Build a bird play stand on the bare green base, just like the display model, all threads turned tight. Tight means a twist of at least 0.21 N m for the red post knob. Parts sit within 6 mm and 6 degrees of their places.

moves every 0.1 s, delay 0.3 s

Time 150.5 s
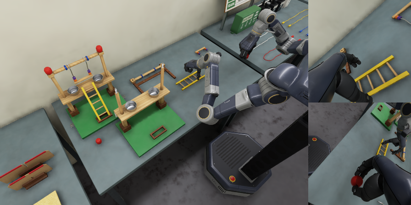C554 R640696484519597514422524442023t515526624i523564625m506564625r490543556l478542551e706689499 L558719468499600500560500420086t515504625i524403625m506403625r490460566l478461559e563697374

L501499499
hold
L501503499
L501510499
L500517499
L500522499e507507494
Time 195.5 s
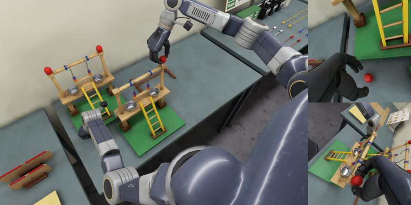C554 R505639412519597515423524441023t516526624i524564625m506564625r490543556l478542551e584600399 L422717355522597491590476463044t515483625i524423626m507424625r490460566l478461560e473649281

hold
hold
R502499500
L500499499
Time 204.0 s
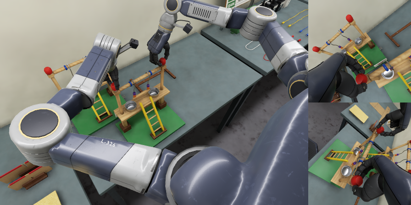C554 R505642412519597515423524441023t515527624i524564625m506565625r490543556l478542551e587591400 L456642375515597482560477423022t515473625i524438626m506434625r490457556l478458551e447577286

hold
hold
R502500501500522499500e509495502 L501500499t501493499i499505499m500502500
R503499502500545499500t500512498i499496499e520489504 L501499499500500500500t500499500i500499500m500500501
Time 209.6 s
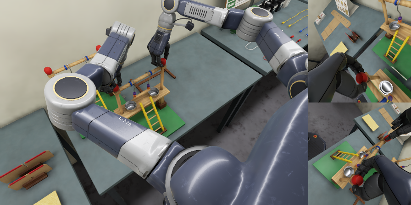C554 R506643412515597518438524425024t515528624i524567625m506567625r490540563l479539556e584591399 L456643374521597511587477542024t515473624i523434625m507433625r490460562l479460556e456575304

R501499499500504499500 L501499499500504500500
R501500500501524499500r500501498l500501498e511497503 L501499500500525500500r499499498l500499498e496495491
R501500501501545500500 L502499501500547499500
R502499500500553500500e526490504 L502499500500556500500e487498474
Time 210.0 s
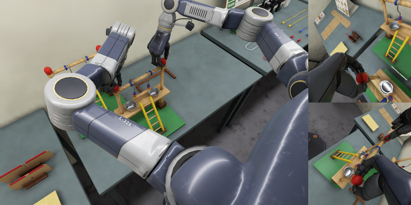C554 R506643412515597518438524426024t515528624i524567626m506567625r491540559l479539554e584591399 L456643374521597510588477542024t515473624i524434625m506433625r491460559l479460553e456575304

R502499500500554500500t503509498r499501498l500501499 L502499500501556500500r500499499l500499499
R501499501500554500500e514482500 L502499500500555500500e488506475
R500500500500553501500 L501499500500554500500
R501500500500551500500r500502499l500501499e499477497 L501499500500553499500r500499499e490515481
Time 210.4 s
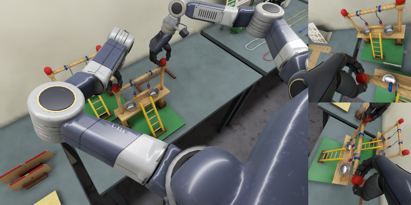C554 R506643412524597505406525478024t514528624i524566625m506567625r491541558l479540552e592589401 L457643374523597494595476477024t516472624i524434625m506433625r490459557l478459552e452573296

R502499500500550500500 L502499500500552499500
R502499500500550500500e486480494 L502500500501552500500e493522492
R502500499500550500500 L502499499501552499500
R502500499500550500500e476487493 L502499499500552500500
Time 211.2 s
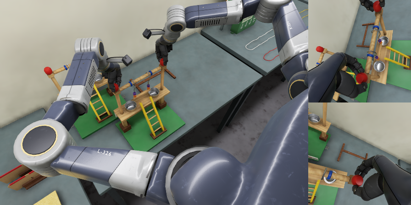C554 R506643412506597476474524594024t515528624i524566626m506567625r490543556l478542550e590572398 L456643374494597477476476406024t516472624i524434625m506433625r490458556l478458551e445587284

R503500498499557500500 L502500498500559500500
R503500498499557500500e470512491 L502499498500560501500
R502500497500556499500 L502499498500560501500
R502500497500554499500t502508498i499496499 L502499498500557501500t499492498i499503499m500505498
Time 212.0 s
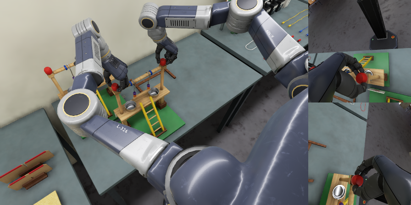C554 R506643412477597495595524521024t515528624i524566626m506567625r490543556l478542550e567577391 L457643374479597509409477535024t515473624i524434625m506433625r490457556l478458551e456592308

R501499500500478501500t500497500i500504500m500504500e505494502 L500499499500477501500i500497500m500497500
R501499501500456500500m500502500 L501500500500454501500t500502500i500498500r500500501
R500499501500446500500r500498504l500498504e519487506 L501500500500443500500r500501502l500501501e482505472
R500499500500444500500t501499500l500499503 L501499500501441500500r500501504l501502502
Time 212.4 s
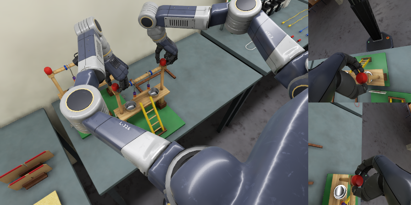C554 R506643412477597493593525529031t514524624i524570626m506571625r490543556l478542550e567576391 L456643374477597506407476528030t515476624i524431625m506430625r490457556l478458551e456591308

R500499500500443500500r500497505l501498506e526492508 L500499500501441500500i500499500r500502504l501502503e484500467
R500499500500443501500i499500500r500499505l501500503 L500499500501441500500r500501504
R500499500500446501500l500500503e527498508 L500499500501443500500e490492474
R500500499500448500500r500501503l500500502 L501499500501445500500l500500502
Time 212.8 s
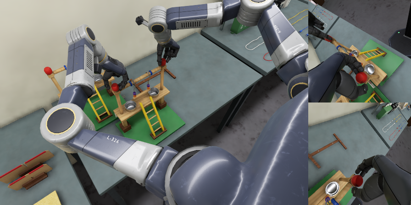C554 R506643412488597479550524583033t515523624i524571626m506571625r490541559l478541553e575572394 L456643374479597488414476456032t515477624i524430625m506429625r490458558l478460553e450592298

R500500499500449500500r500500502e524507507 L500499500500446500500r500500502l500500503e497482486
R500500499500450501500r500500502 L500500499500448500500
R500499499500451501500l500500501e519516506 L500499499501449500500r500500502e502477501
R500499499500451500500r500500501 L500499499501448500500r500500502l500500502
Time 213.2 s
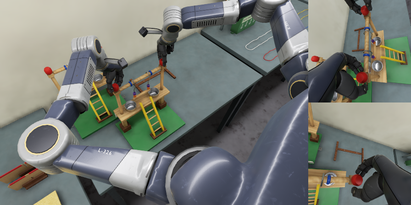C554 R506643412507597476474525593034t515522624i524571626m506571625r490541564l478540557e587571397 L456643374494597476476476406033t515477624i524429625m506429625r490459562l479460555e446589285

R501499498500451500500e508522505 L500499498500448500500e508480514
R501500498500450500500l501499501 L501499498500447500500r500500502
R501500498500449501500e495524503 L500499499500446500500l500500501e511487523
R500500497500447501500 L500500498500445500500r500501501
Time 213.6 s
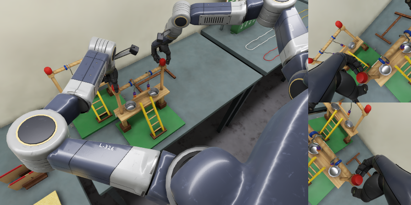C554 R506643412521597487417525550034t515522624i523571626m506571625r490540565l478540559e595577400 L456643374512597479549476416033t515477624i524429625m506429625r490459564l478461558e446579284

R501500497500446500500e479518499 L501500498500444500500e514496529
R502500497500445500500 L501499498500443500500
R501499497500445500500t500503500i500497500m500498500e468507494 L501499497500443500500t500498500i500501500m501503500e516504531
R501500497501462500500t500505500i500494500m500495500 L502500497500461500500t500495500i500504500m501505500
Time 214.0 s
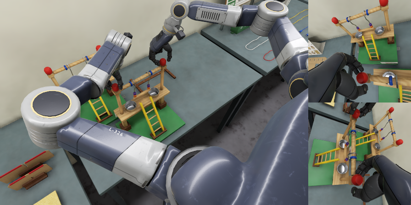C554 R506643412524597505406524478034t515522624i523571626m506571625r490540566l479539559e594587401 L457643374524597495595476478033t515477624i524429625m506429625r490460566l478461559e451573293

R501499498501485501500t500505500i500494500 L502499498500484500500m500505500
R501498498500497500500t500505500i500495500m500495500 Lt500496500i500504500m500504500
Rt500504499i500498499m500500499 Lt499500500i500501501m500501500
R501499499t500508498i499497499m500498499r500500498l500500498 Lt500495499i500501500m500502499
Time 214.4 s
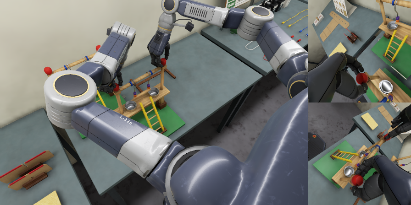C554 R506643412516597519438524426027t515525624i524568626m506568625r490540566l479539559e584591399 L456643374521597511588476542028t515475624i524431625m507432625r490460566l478461559e456573303

Rt501511497i499496498m500497498r500500497 Lt500491498i499503499m500504498r500500497l501500498
Rt501509497i499495498l501500497 Lt501489497i499504498m500506497
Rt501510497i499493498m500494498r500500497 Lr500500497l501499497
Rt501510498r500500497l501501497 Lt501489497i499505499m500506498r500500497
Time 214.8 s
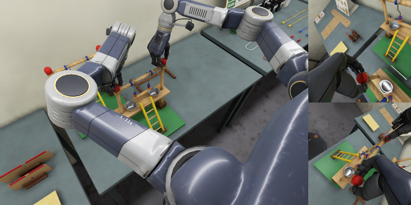C554 R506643412516597518438524425025t515528624i524567626m506567625r490540564l479539558e583591399 L457643374521597511587476543025t515473624i524433625m506433625r490460565l478461559e456573304

Ll500500498
Rm500495499r500500497l500500498 Lr500500497l500500498
Rl500500498
R502499499500502500500r500501497l500500498 L500499499500502500500r500500497l500499498
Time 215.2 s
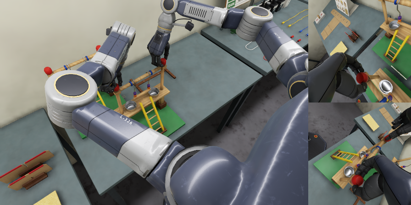C554 R506643412516597518438524425024t515527624i523566625m506567625r490540561l479540555e583591399 L457643374521597511587476543024t515472624i523433625m507433625r491460562l479460556e456573304

R501499500501519500500 L500499499500520500500
R501499501501542500500e522496505 L501499500500543500500t500490498r499499498l500499498e490497482
R501499500500553500500r499501499l500501499 L502499500500555500500
R502499500500554500500e522486503 L502499500500557500500e487502474
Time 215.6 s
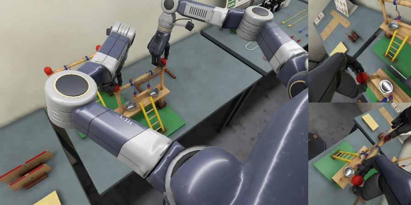C554 R506643413517597518435524428024t515528624i524566625m506567625r491541558l479540553e584591399 L457643374522597510589476538024t516472624i523433625m507433625r491460559l479459554e456573304

R501499500500553500500 L501499500500556500500r500499499l500499498
R501499501501553500500r500501499l500501499e508478499 L501500500501555500500e488511475
R501499501500552500500 L501500500501553500500
R501499500500550500500e493477496 L502500499500552500500i500505499r500498499e492518485
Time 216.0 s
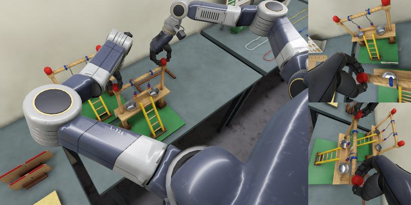C554 R506643413525597499403525503024t514527624i524566625m506567625r490542557l479541552e596585401 L457643374521597488585476453024t516472624i523433625m507433625r490459557l478458552e450574291

R502499499500550500500 L502500499500552500500
R502499499500550500500e482481494 L502499500500552500500e497523497
R502499500500550500500 L502499499500552500500
R502499500500551500500e473490492 L502500499500552500500
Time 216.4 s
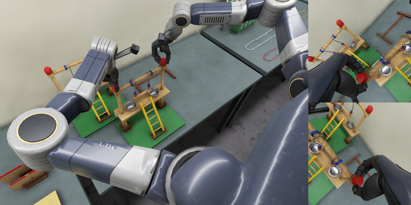C554 R506643413519597484426525563024t514527624i524566625m506567625r490542556l478542551e596577400 L457643374508597477535476410024t516472624i524433625m507434625r490458556l478458551e447578285

R503499499500551500500 L502500499500553500500e505517519
R503499498500553500500 L503499498500556500500
R503499498500555500500t503511497e468505492 L503500498500558500500e512509531
R503499498500557500500 L502500498500559500500
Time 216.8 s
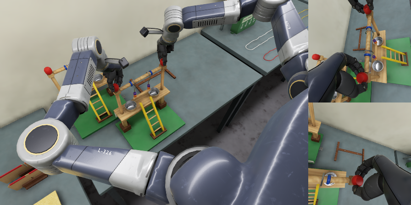C554 R506643413503597476489525596024t514527624i524566625m506567625r490542556l478542551e587571397 L456643374491597478461476411024t516472624i524433625m507434625r490457556l478458550e446588285

R503499498500557499500e468510490 L502500498500560500500t498490498
R502499497500556500500 L502500497500560500500
R502499497500556500500t502510498i499495499 L502499497500559501500t498491498i499504499m500505499e523493536
R502499498499540500500t501504499i500498499m500498499 L502499498500542501500t500496499i500502500m500502500
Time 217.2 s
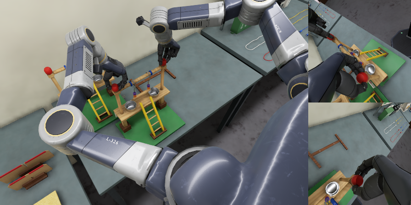C554 R506643412484597482564524572024t515528624i524566625m506567625r490542556l478542551e576572394 L456643374478597493407477472024t516472624i524433625m507434625r490457556l478458550e450592297

R502499498500517500500t500499500i500501500m500501500 L501499499500518501500t501500500i500499500m500499500
Rt500498500i500502500m500502500 Lt501502500i500498500m500498500
R501499498500499500500t500497500i500503500m500503500 L500499498499499501500t500503500i500497500m500497500
R501499500500482500500t500497500i500503500m500503500e503494500 L501500498500482501500t500503500i500497500m500497500
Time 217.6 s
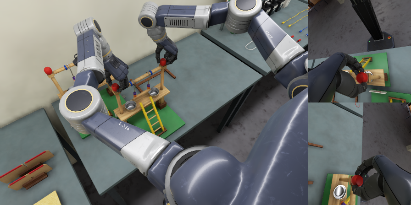C554 R506643412476597495596524516025t515527624i524567625m506567625r490542556l478542551e566577391 L457643375479597510411477540025t516473625i524433625m507433626r490457556l478458550e457590309

R501500501500460500500 L501500500500458501500
R501500501500447501500r500499502l500499501 L500499500500444500500t500502500r500501502l500501501e483506474
R500499500500443501500t500499500 L501499500501441500500m500499500r500502506l501502505e481501468
R500498500500443500500r500500503l500499503 L501499499501441500500t499501500r500501505l501503505
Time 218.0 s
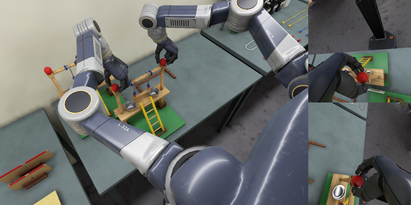C554 R506643412478597492591524533031t515524624i524570625m506570625r490542556l478542551e567576391 L456643375477597505406476523031t516476625i524430625m507430626r490457556l478458550e457590308

R500499500500444500500r500499503e526495508 L501499499501441500500r500501503l501502505
R500500500500445500500l501499506 L500499500501442500500r500500502l500500503
R500500500500447500500r500497504e526501507 L500499501501444500500r500500502l500500503e493487479
R500499499500449501500i500501500l500500503 L500499500501446500500r500500502
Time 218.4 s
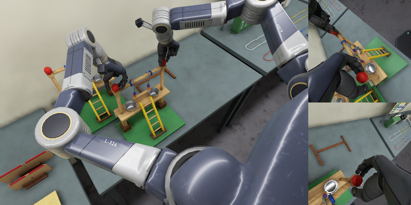C554 R506643412492597477535525590033t515523624i524571625m506571625r490542559l478540553e577571394 L456643374481597485423476441033t516477625i524429625m507429626r490459561l479460555e449592294

R500499499500450501500r500500502l500500502e523510507 L500499499500448500500r500500502l500500502e499478492
R500499499500451500500r500500502 L501499499500449499500r500500502
R500500498500451500500 L501499499501449500500l500500501e505477506
R500500498500451501500r500500502 L500500499501448500500r500501501
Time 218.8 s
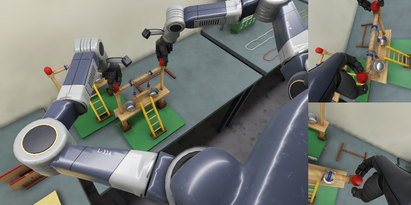C554 R506643412510597478460525588033t515522624i524571625m506571625r490539563l478540558e589571398 L456643374498597476492476403033t515477625i524429625m507429626r490459563l479461558e446586284

R500499498500450501500r500501501e504523504 L500499499500447500500r500501501e510481519
R501500498500449500500r500501501 L500499498500446500500
R501500498500448500500 L500499498500445500500e513490527
R501500497500446500500 L501500498500444500500
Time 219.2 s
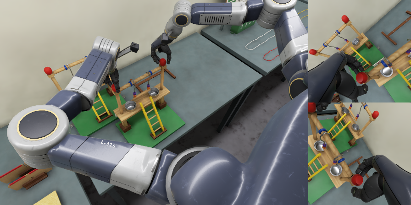C554 R506643412522597490411524538034t515522624i524572625m506571625r490539565l478540559e596579401 L456643374515597482562476425033t515477625i524429625m507429626r490459565l478461559e447577285

R501499497501445500500e475514497 L501499498500443500500e515500530
R502500497500444500500t500501500m500499500 L502500497500442500500t500498500i499501500m500502500
R501499497500458501500t500505500i500495500m500495500 L502499497500457500500t500494500i499505500m500506500
R501499497500481501500 L502500498499481500500i500505500
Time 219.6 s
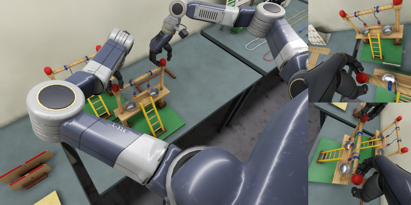C554 R506643413522597512415525454034t515522624i524572625m506571625r490540566l478540559e590590401 L457643374524597502597476505033t515477625i524429625m507429626r490460566l478461559e454572299

Rt500505500i500495500m500495500 L501499498499495500500t500495500i500505500m500505500
Rt500501500i499500500m500499500 Lt500496499i500501500m500502499
Rt501505499i499498500m500498499 Lt501492498i499502499m499503498r500500499l501500499
Rt501510497i499496499m500496498r500500497l500500498 Lt501488496i499504498m499505497r500500497l501500497
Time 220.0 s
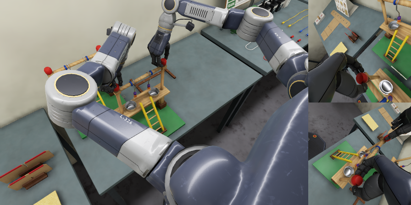C554 R506643413515597518438524425027t515526625i524568625m506567625r490540566l478540559e584592400 L457643374521597510588477542026t515474625i524433626m507433626r490460566l478461559e457574304

Rt501511497m500495498l501500497 Lt501489497
Ri500494498m500494498r500500497 Lt501489497i500506499m500506498r500500497
Rr500500497l501501498 Lr500500497l501500498
Rr500500497l501500498 Ll501500498
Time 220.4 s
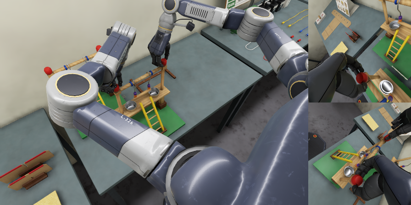C554 R506643413515597518438524426025t515528624i523568625m506567625r490540563l479540557e584592400 L457643374521597510587477543024t515472624i523432625m506433625r490460563l479461557e457574304

Rt500510498r500500497l500500498 Lr500500497l500500498
R501499499 Lt500489498r500500497l500500498
Rr500501497l500500498e495496499 Le501501502
R501500499500514499500 L501499499501516499500r500499498l500499498e498495495
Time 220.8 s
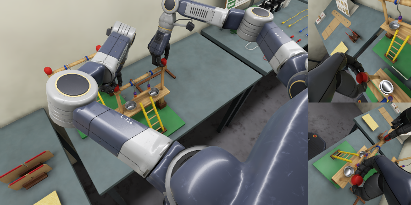C554 R506643413515597518438524426024t515527624i524567625m506566625r490540561l479540555e584592400 L457643374521597510587477543024t516472624i524433625m506433625r490460561l479461555e457574304

R501500500500537499500 L501500500501540499500
R501499500501552500500i499495499r499501499l500501498e526493505 L500499500500554500500e487498476
R501499500501555500500 L501499500500557500500t500489497m500505499r499499499l500499499
R501500500500554501500e517482501 L501500500500556500500e487505474
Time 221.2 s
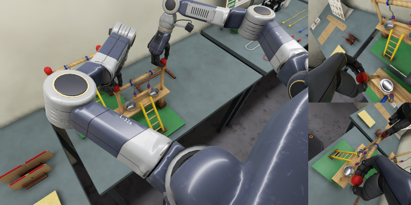C554 R506644413519597516427524436024t514528624i524567625m507566625r491540558l479540553e585590400 L457643374523597507593476526024t516472625i524433625m506434625r491460558l479460553e456573303

R501500501500552501500t503510497r500501499l500501499 L501500500501554500500
R502499501500551500500 L502500500501553499500r500499499l500499499e489514479
R501499500500551500500 L502500500500553499500
R501499499500550500500r500502499e487477494 L501499500500552500500
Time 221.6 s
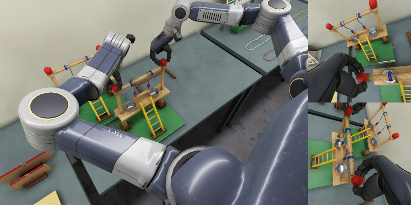C554 R506644413524597498403524509024t513527624i524567625m507566625r490541557l478541551e596585401 L457643374520597487582476448024t516472625i524433625m506434625r490459557l478459552e451573292

R502499499500550500500 L501500499500551500500
R503499500500550500500e478485493 L502500499500551500500e498523502
R502500500500550500500 L503499498500552500500
R502500499500551500500e471494492 L503500498500554500500t499490497r500499500e503519517
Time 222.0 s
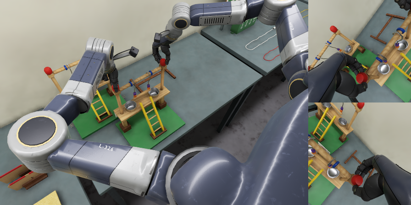C554 R506644412514597480443524579024t514527624i524567625m507566625r490543556l478542551e593573399 L456643374503597476511476404024t516472624i524433625m506434625r490458556l478458551e446583284

R503499499500553500500 L503500499500556500500t499492498i499505499m500504499
R503499499500555500500e468503491 L502500499500558500500t499493498e511510531
R503500498499556500500 L502500498500559500500i499504499
R503499498499557500500e469511491 L502499497500559500500t499491498e518500537
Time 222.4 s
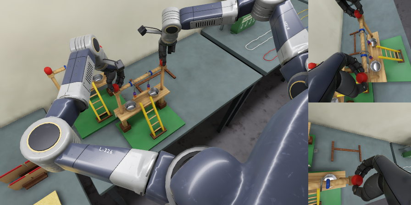C554 R506644412499597476504524597024t515527624i524567625m507566625r490543555l478542551e585570396 L456643374487597480447476419024t516472624i524433625m506434625r490457556l478458551e446589287

R503500497500557500500 L502500497500559501500t499489498i499505499
R502500497500557500500 L501499498500560501500t499488497m500504498
R502499497500544500500t501505499i499497499m500498499e480512493 L501499498500547501500t499494498i499503499m500502499e518494528
R502499498500521500500t500499500i500499500m500500501 L502499499499523501500t500501500i500501500m500501500
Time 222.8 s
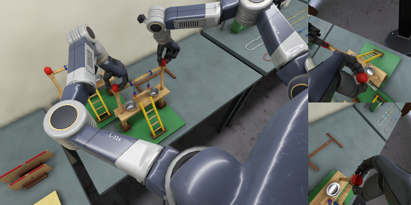C554 R506644412481597485576525560024t515527624i524567625m506566625r490543555l478542551e573572393 L456643374477597497403477490024t516473624i524433625m506434626r490457556l478458551e451592300

R501499499500505500500t500499500i500502500m500502500 L501499498t500502500i500499500m500499500
Rt500498500i500503500m500503500 L501499498500500501500t500503500i500497500m500497500
R501500499500487500500t500498500i500503500 L501500498500486500500t500504500i500496500m500495500
R501500500500464500500i500502500m500502500 L501500500500462500500t500503500
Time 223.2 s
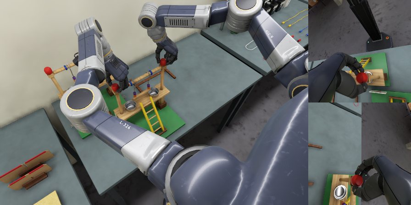C554 R506644412476597496596524516026t514526624i524567625m507566625r490543555l478542551e566576390 L457643375479597509412477541026t516474624i524432625m506434625r490457556l478458551e458590309

R501499501500448500500e518488506 L500500500500446501500i500499500r500501504l500502503e483504474
R501499501500444500500 L501499500501442501500l500501503
R501499500500444500500t501499500m500502500r500498504l500499503e525491508 L501498500501441500500t499500500r500502507l501502506e483501467
R500499499500443501500 L501499500501440500500l500501503
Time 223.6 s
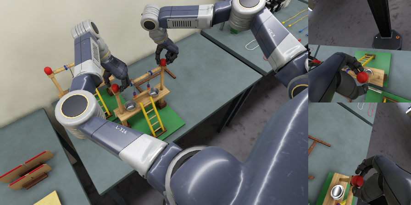C554 R506644412479597488584524548031t514524624i524570625m507569625r490543555l478542551e568575391 L456643375476597501403476506034t516478625i524429626m506429626r490457556l478458551e455591306

R500499500500444501500r500498504l500499503e527497508 L500499500501442500500r500499503l500500503e488492472
R499499500500447500500r500499504l500500503 L500499500501444500500r500500502l500500502
R500499500500449500500r500499505l500500503e524505507 L500499500501446500500r500500502e495483484
R500500499500450500500l501499504 L500500500501448500500
